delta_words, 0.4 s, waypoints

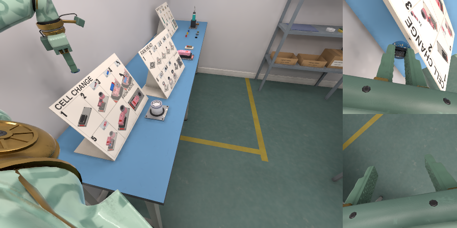R 510 243 224, 29 89 36, 77 0 -63, 74. L -361 276 534, 3 100 3, 54 1 -84, 17. Base. Head 40 44. Camera 585, 0 69 72, 100 0 0

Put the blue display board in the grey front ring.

R right 0 L right 94 down 16 away 9 cw 12 tipright 1 close 17 B500500500
